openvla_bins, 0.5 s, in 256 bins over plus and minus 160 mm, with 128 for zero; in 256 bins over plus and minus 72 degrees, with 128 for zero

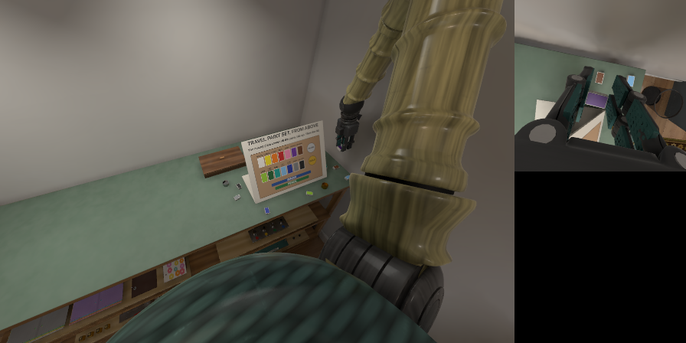R 436 -135 880, 25 60 76, 32 69 -64, 29. Base. Head -33 48. Camera 726, 0 -67 -74

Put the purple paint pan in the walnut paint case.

94 37 147 128 128 128 49 128 128 128 128 128
